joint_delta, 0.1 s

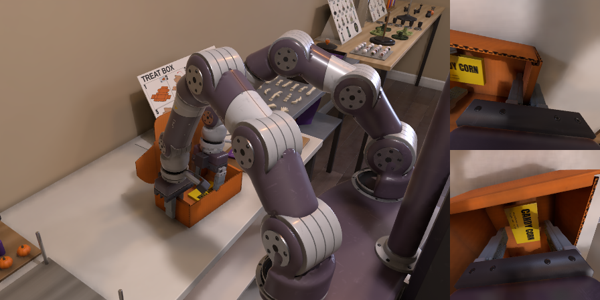R joints -17 40 18 87 18 34 -88, 482 -21 830, -1 17 -98, -100 -1 0, 77. L joints -12 39 13 100 -2 24 15, 477 108 823, 8 0 -100, -2 100 0, 13. Torso joints 655. Base. Camera -140 624 1526, 55 -64 -53, -74 -67 4

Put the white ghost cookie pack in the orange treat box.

R511429474526474570522500 L500500500500499501502496 B500500500
